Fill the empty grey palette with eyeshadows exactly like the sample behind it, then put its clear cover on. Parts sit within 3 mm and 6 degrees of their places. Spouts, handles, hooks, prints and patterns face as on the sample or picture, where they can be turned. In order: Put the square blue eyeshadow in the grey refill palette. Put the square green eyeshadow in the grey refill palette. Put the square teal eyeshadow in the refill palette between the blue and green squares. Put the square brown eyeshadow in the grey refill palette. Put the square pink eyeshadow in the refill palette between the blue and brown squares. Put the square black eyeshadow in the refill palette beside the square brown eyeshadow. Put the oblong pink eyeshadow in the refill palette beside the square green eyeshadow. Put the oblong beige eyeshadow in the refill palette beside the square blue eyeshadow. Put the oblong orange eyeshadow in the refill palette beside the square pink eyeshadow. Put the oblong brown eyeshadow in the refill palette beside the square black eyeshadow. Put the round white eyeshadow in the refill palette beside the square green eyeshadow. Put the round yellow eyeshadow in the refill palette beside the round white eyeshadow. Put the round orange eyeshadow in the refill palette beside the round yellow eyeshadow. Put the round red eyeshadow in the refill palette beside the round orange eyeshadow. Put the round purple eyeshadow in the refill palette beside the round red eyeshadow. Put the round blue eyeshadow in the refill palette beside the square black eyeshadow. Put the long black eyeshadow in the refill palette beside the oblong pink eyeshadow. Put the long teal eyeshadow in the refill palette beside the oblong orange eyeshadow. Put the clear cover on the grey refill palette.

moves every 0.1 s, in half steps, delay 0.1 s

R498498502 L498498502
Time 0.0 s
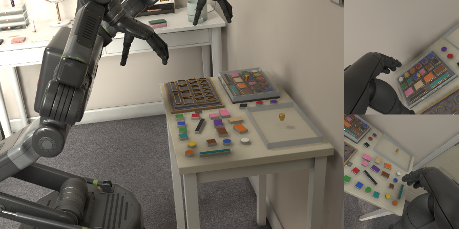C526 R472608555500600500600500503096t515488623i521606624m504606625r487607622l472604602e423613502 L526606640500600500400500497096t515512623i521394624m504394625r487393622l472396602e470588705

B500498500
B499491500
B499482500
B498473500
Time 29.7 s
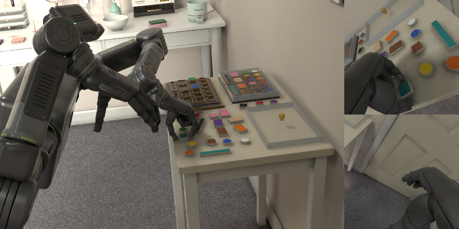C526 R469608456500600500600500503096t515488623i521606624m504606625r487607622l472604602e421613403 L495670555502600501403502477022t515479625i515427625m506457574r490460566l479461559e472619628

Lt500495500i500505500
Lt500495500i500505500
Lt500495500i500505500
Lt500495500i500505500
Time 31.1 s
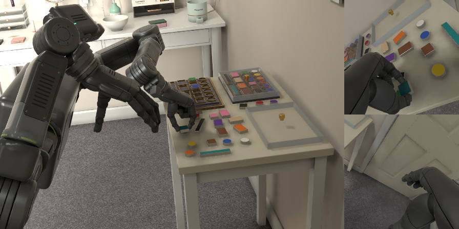C526 R469608456500600500600500503096t515488623i521606624m504606625r487607622l472604602e421613403 L496665562502600501403502477011t515472624i515435625m506457568r491460560l479460555e468617636

L510488618m500500497r499499498l500499498
L512482618500504500500
L512478618500504500500
L512480618500504500500m500499498r500499499l500499499e397518570
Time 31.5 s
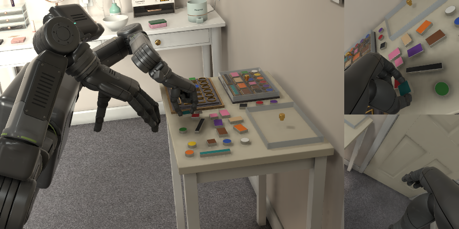C526 R469608456500600500600500503096t515488623i521606624m504606625r487607622l472604602e421613403 L499663584502600500402502480011t515472624i515435625m507456565r490459558l479460552e450621655

L512486618500504498500e398518559
L512490620
L512496618500504500500r500499499
L512498618500504500500
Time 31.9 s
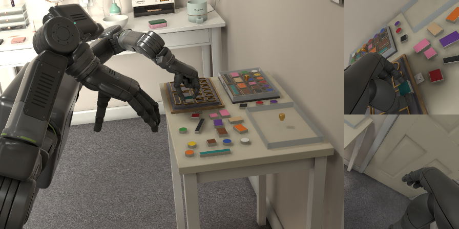C526 R469608456500600500600500503096t515488623i521606624m504606625r487607622l472604602e421613403 L501660607503600500402503483011t515472624i515435625m507455563r490459557l478459552e431625668

L512498618500504500500
L512498618502504498500
L511498616502504498500
L511500612500504500500
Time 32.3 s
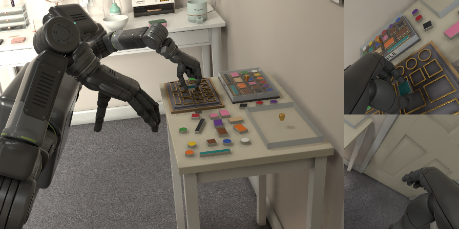C526 R469608456500600500600500503096t515488623i521606624m504606625r487607622l472604602e421613403 L504660630502600500401502486011t515472624i515435625m507455563r490458556l478459551e416629672

L509504594500502500500
L506514567
L504516539
hold
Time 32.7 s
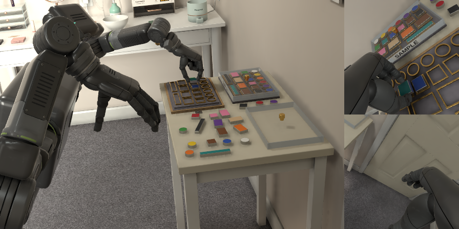C526 R469608457500600500600500503096t515488623i521606624m504606625r487607622l472604602e421613403 L506661648502600500401502487011t515472624i515435625m507455563r490458556l478459551e409631673

hold
hold
hold
hold
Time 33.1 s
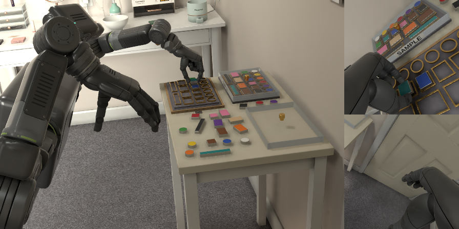C526 R469608457500600500600500503096t515488623i521606624m504606625r487607622l472604602e421613403 L507663650502600500401502487011t515472624i515435625m507455563r490458556l478459551e408631674

L498498498500502500500
L498496496
hold
hold
hold
